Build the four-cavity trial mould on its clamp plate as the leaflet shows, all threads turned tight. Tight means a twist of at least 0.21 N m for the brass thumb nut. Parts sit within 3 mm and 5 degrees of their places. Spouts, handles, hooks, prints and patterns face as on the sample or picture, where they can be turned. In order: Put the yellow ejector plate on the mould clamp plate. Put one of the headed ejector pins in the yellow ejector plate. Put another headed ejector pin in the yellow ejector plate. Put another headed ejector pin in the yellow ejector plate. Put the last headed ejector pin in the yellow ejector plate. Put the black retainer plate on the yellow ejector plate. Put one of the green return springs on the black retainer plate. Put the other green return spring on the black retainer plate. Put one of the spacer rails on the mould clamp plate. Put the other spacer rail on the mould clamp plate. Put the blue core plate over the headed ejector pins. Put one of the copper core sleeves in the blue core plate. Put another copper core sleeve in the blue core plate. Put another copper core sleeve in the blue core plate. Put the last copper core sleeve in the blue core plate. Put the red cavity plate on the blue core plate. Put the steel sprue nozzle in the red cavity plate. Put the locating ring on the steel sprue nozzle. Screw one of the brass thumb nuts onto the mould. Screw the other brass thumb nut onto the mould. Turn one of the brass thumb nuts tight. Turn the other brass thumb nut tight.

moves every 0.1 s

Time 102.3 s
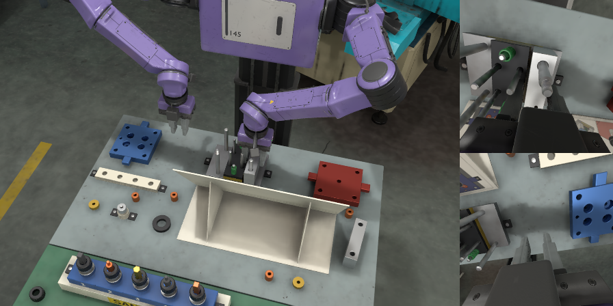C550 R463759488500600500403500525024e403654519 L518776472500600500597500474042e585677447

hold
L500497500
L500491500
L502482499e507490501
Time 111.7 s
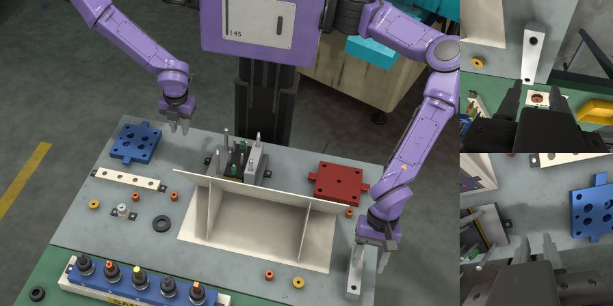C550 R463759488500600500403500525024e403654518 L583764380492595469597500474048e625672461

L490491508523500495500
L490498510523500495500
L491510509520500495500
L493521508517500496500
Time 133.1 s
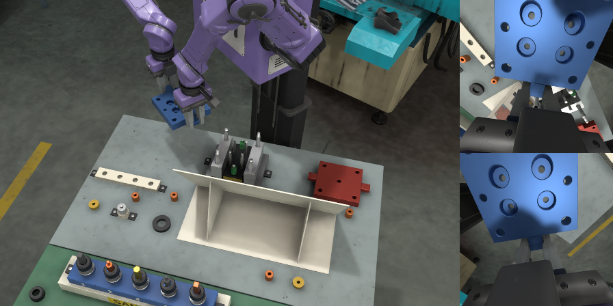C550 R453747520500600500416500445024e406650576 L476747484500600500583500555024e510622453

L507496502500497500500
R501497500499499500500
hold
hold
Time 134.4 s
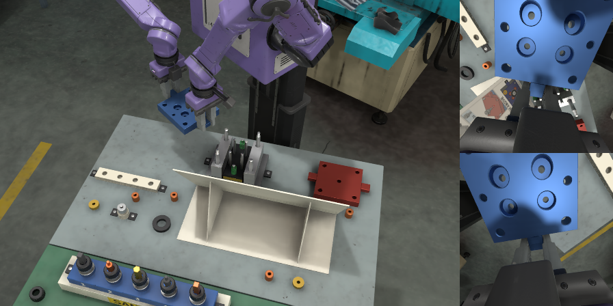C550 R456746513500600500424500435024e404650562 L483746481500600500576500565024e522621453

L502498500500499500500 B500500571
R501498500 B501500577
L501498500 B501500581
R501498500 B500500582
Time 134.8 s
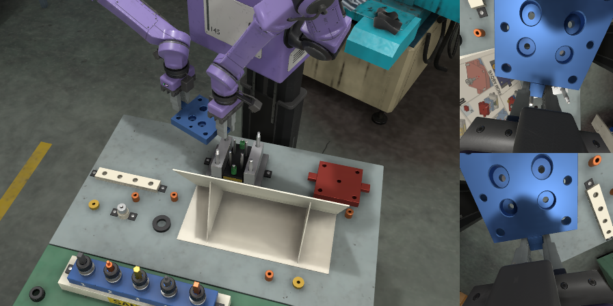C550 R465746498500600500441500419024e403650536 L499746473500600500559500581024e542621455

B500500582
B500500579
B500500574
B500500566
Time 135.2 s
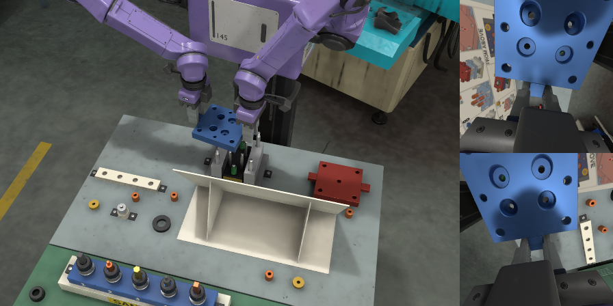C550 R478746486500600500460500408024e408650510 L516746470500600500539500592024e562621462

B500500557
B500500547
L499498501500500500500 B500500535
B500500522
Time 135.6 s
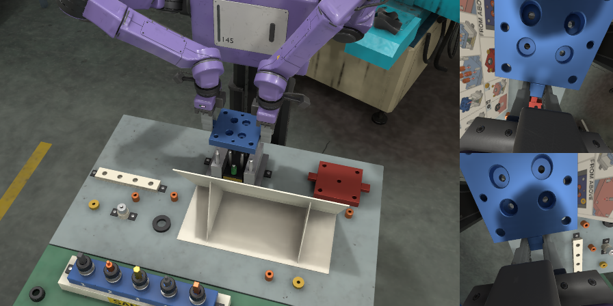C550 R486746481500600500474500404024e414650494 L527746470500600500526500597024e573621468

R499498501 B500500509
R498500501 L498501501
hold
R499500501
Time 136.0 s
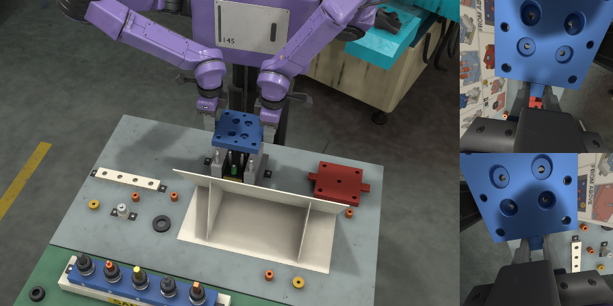C550 R487746480500600500475500403024e414650492 L528746470500600500524500597024e574621469

hold
hold
R499500501 L499501501500500500500
R497503502500501500500 L496504500500501500500
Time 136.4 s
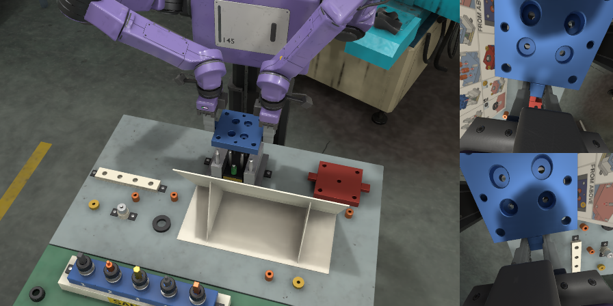C550 R487746480500600500475500403024e414650492 L528747470500600500525500597024e573621469

R496507502 L496508500
R497509502 L496509500
R499507501 L498507500
hold
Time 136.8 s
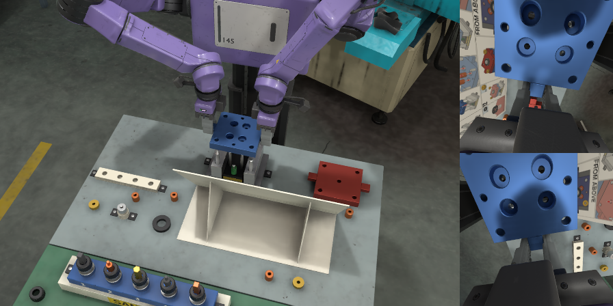C550 R486749481500600500474500403024e414651492 L526750470500600500526500597024e569623468

hold
L500499501
R500498501500500500500
R500498501
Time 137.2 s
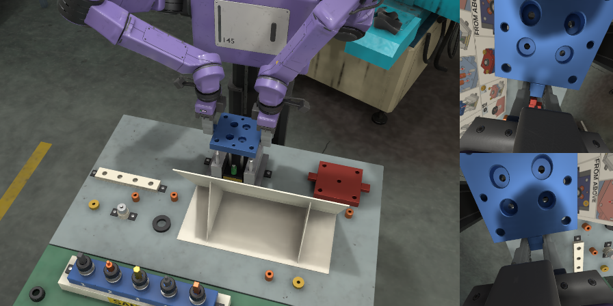C550 R486750481500600500474500403024e414652492 L526750470500600500526500597024e569623467

R500499501 L500499501
R501502502500500499500 L501501502500500499500
R502506503 L501505503
R501511503 L501509502
R501512502 L501512502
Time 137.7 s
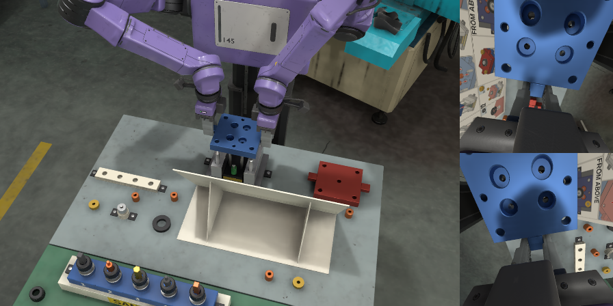C550 R486751481501600500474500403024e414653491 L527752470501600500526500597024e567623467

R500512500 L500512500
R500510500e501510495 L500510500
R500509500e501510495 L500509500
R500509501 L500509501
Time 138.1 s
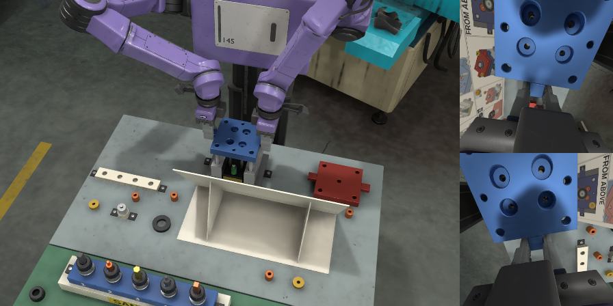C550 R486756481501600500474500403024e415656489 L527756470501600500526500597024e562625467

R500509501 L500509501
R500509501 L500509501
R500509501 L500509501
R500509501 L500509501
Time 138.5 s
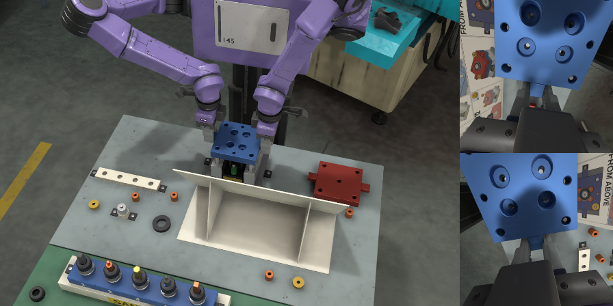C550 R486759481501600500474500403024e415658488 L527759470501600500526500597024e558626467

R500509501 L500510501
R500510501 L500510501
R500511501 L500511501
R500512501 L500512501
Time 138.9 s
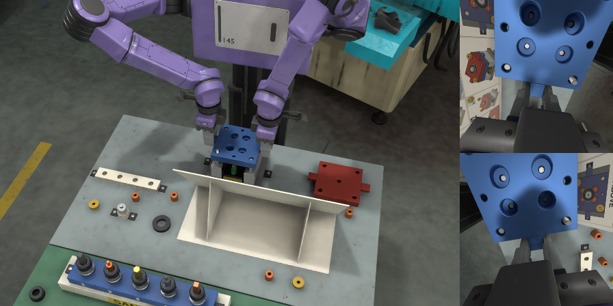C550 R486763481501600500474500403024e416660486 L527763470501600500526500597024e553628467

R500512501 L500512501e480508503
R500511501 L500511501e482508502
R500510501 L500510501e486509500
R500509501 L500509501e490508498
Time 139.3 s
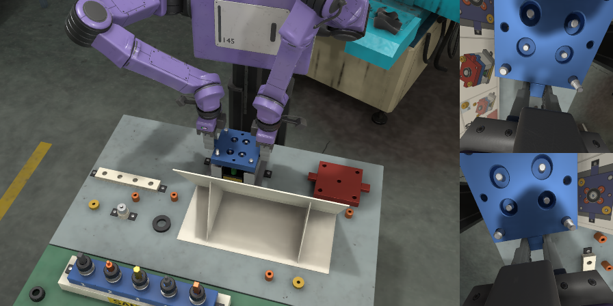C550 R486767481501600500474500403024e417663485 L527767470501600500526500597024e547631468

R500507501 L500507501e493508497
R500505501 L500505501e496506497
Le498504497
Le500503498
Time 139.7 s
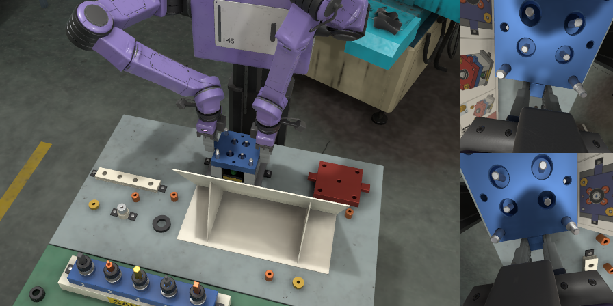C550 R486769481501600500474500403024e418664484 L527769470501600500526500597024e545632467

Le499502499
Le498502500
Le498502500
Le498502500
Le498502499
R500502501500500500510 L500502501500500500510e498502499
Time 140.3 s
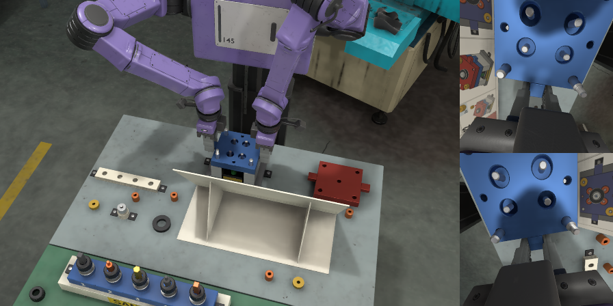C550 R486769481501600500474500403024e418664484 L527769470501600500526500597024e545632467

R500502501500500500508 L500502501500500500508e498502499
Le498502500
hold
L500499500
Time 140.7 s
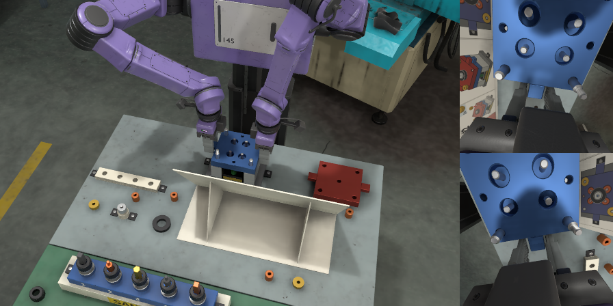C550 R486770481501600500474500403032e418665484 L527770471501600500526500597032e545633467

R500496500 L500494500
R500491500 L500487499
R500485500 L502478497
R499481499e494488507 L506473494
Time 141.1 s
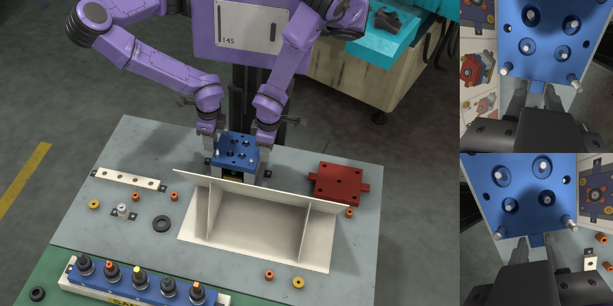C550 R486767482501600500474500403032e417663485 L527765470501600500526500597032e549631466

R493478497e488487513 L514474484
R485477493e481486519 L521479476
R476481490e475488524 L522487474
R471486488e473492526 L518492478
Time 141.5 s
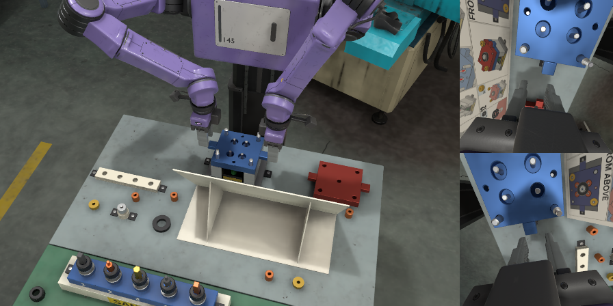C550 R481760479501600499474500403032e413659490 L532759463501600500526500597032e566628462

R473492489e477497523 L511496486
R478495492 L505498493
R487497495
hold
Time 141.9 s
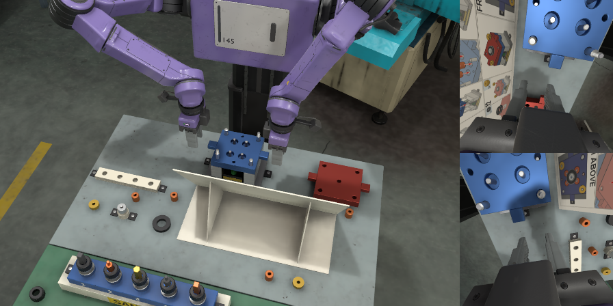C550 R475758477502600500474500403032e406658496 L534758461501600500526500597032e571628461

hold
hold
R500500500
hold
B504500500
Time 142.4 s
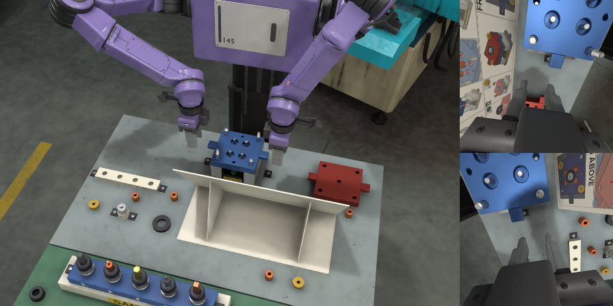C550 R474758477501600500474500403032e406658497 L534758461501600500526500597032e571628461

B517500500
B532500500
B541500500
B539500500
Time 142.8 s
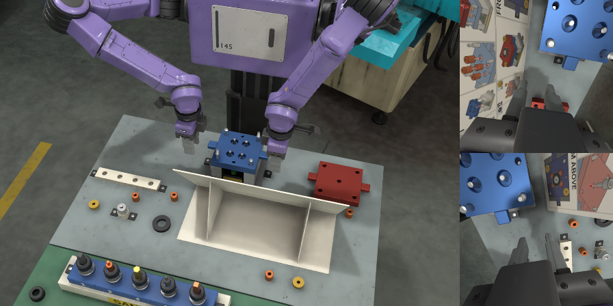C550 R472758467501600499474499403032e403658486 L532758451501600499526500597032e569628451

B527500500
hold
hold
hold
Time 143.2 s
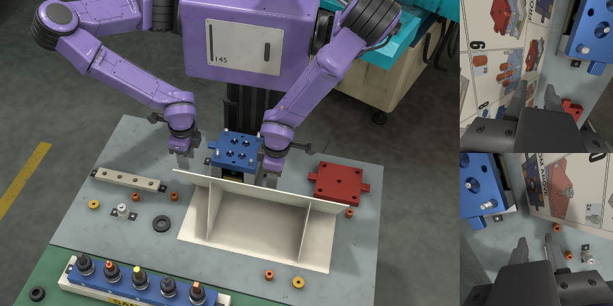C550 R470759458502600500474501403032e402658480 L530759442501600501526499597032e567628445

hold
hold
hold
hold
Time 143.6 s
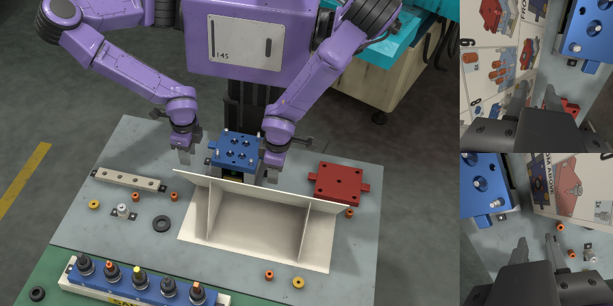C550 R470758460501600500474500403032e402658480 L530759444501600500526500597032e567628445

hold
hold
hold
hold
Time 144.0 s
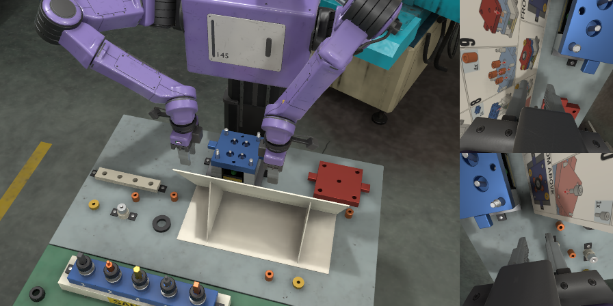C550 R470758461501600499474500403032e402658480 L530758445501600500526500597032e567628445

hold
R494501497500501500506
R488501497500502500500
R474505492500505500500
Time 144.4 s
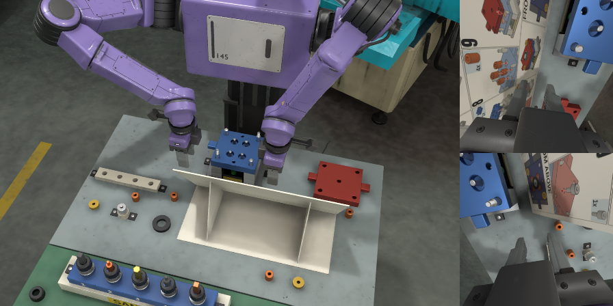C550 R469758459501600500473500404038e401658481 L530758444501600500526500597032e567628445

R461509486500507500500
R446513480500510501500e472513533
R437516477500511501500
R431519475500512501500
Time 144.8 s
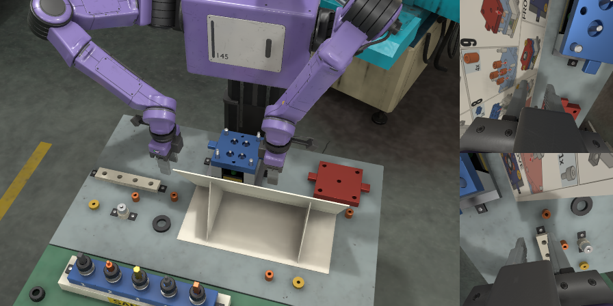C550 R455762454501600500465500406038e393661490 L530758444501600500526500597032e567628445

R432522476501512501500
R440527479501511501500e485518521
R452532484500509501500
R468531489500507501500
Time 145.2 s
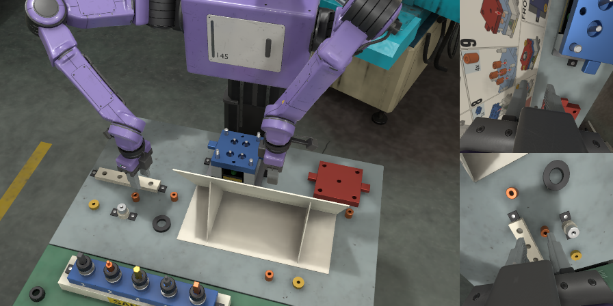C550 R435770448501600500454501411038e388667498 L530758444501600500526500597032e567628445

R483526494
R493516498
hold
hold
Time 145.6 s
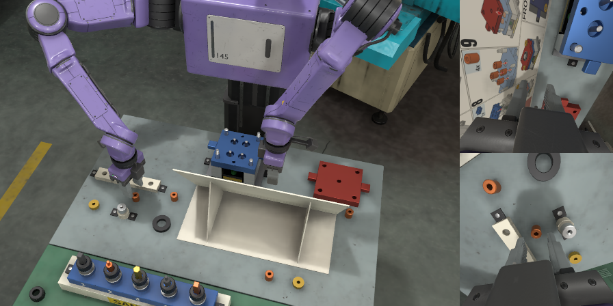C550 R431776446500600500450501413038e388670496 L530758444501600500526500597032e567628445

hold
hold
R501504500
R501510500
R501518500
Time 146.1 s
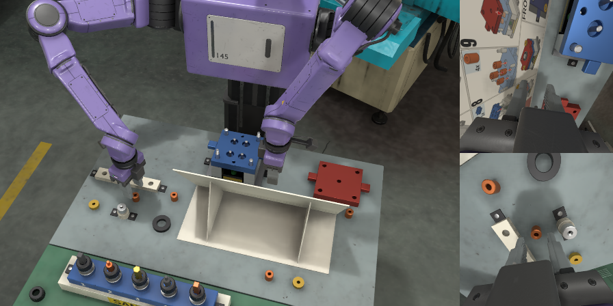C550 R431777446500600500450500413038e388670496 L530758444501600500526500597032e567628445

R500524501
R500523501
R500519501
R500511500
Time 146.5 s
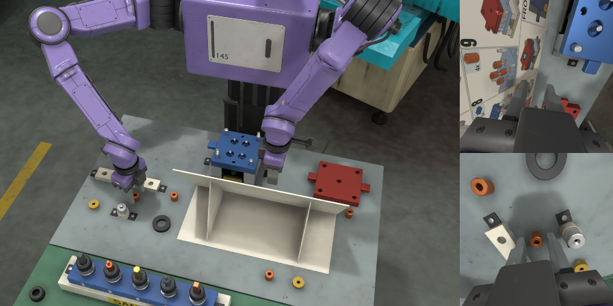C550 R431784446500600500450500413038e390673492 L530758444501600500526500597032e567628445

R500505500499501500500
hold
hold
R500500500500500500500
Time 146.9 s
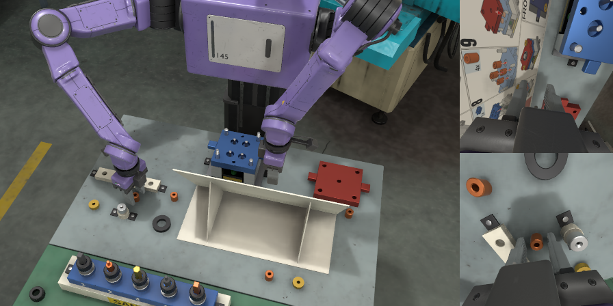C550 R431786446500600500450500414038e390673492 L530758444501600500526500597032e567628445

R500500500500500500462
hold
hold
hold
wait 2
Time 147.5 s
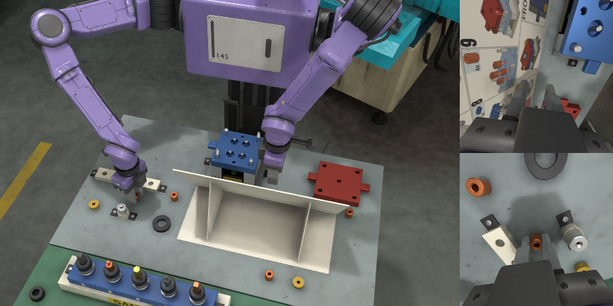C550 R431786446500600500450500414020e390673492 L530758444501600500526500597032e567628445

R500494500 L505500499500500500506
R501487500e496496507 L511500498
R505473502e495490512 L523501495
R511462504e495484514 L535503493
